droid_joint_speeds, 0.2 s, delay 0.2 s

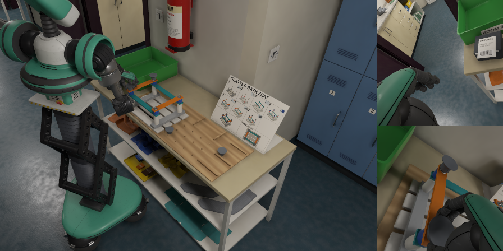R joints 8 11 -39 109 -23 -100 75, 400 -101 171, 0 1 -100, 75 -66 -1, 28, tips 16 25 124, 24 69 125, 6 67 124, -10 43 56, -22 42 51. L joints 28 121 -54 138 59 -27 54, 329 379 330, 0 0 -100, -100 -1 0, 96, tips 15 12 123, 21 -106 124, 4 -106 125, -13 -107 122, -28 -104 102. Torso joints 420. Base. Camera -978 -984 1220, 72 26 -65, 35 -94 2

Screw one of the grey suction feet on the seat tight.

[0.02, -0.02, -0.01, -0.03, 0.00, 0.00, 0.00, 0.65, 0.003, -0.011, 0.002, 0.003, 0.010, 0.001, 0.000, 0.012, 0.001, 0.000, 0.000, 0.000, 0.000, 0.000, 0.000, -0.02, -0.02, 0.01, -0.03, 0.03, 0.01, -0.03, 0.00, 0.000, 0.000, 0.000, 0.000, 0.000, 0.000, 0.000, 0.000, 0.000, 0.000, 0.000, 0.000, 0.000, 0.000, 0.000, 0.000, 0.000, 0.000, 0.00]
